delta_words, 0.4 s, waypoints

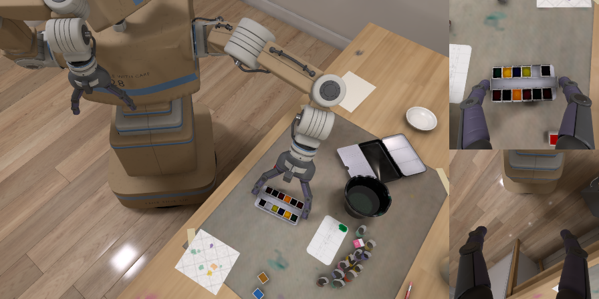R -316 681 545, 0 100 0, 100 0 10, 126, tips 0 -74 146, 0 74 147. L 145 787 325, -24 87 -44, -88 0 48, 123, tips 0 70 147, 0 -70 147. Camera 802, 0 85 52, 100 0 0

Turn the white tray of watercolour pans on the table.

R right 0 L up 16 tipaway 0t500500500i500500500
